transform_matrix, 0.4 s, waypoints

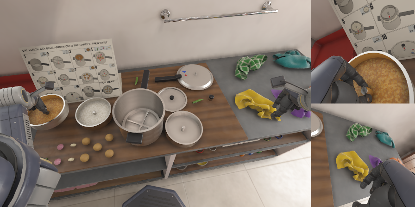R 457 -341 256, 0 0 -100, 94 -35 0, 16, tips 15 25 125, 15 69 126, 6 43 74, -10 41 66, -21 39 60. L 382 568 118, -2 -1 -100, -64 -77 2, 2, tips 15 -33 124, 16 -57 126, 6 -44 65, -10 -41 58, -21 -40 53. Base. Head 10 54. Camera 105 14 692, 57 10 -82, 18 -98 0
right matrix: 0.346 0.938 -0.003 0.457 0.938 -0.346 0.000 -0.341 -0.001 -0.003 -1.000 0.256; gripper: 0.016; thumb: 0.015 0.025 0.125; index: 0.015 0.069 0.126; middle: 0.006 0.043 0.074; ring: -0.010 0.041 0.066; little: -0.021 0.039 0.060
left matrix: 0.770 -0.638 -0.016 0.382 -0.638 -0.770 -0.015 0.568 -0.003 0.022 -1.000 0.118; gripper: 0.002; thumb: 0.015 -0.033 0.124; index: 0.016 -0.057 0.126; middle: 0.006 -0.044 0.065; ring: -0.010 -0.041 0.058; little: -0.021 -0.040 0.053
base: 0.000 0.000 0.000
head: 0.177 0.951

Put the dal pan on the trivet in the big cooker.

right matrix: 0.346 0.938 -0.004 0.457 0.938 -0.346 0.001 -0.341 0.000 -0.004 -1.000 0.256; index: 0.015 0.068 0.126; middle: 0.006 0.044 0.074; ring: -0.010 0.041 0.065; little: -0.021 0.039 0.059
left matrix: 0.735 -0.677 -0.018 0.385 -0.678 -0.735 -0.015 0.551 -0.003 0.023 -1.000 0.130; gripper: 0.000; thumb: 0.019 -0.063 0.111; index: 0.022 -0.027 0.110; middle: 0.006 -0.045 0.063; ring: -0.011 -0.042 0.056; little: -0.021 -0.041 0.052
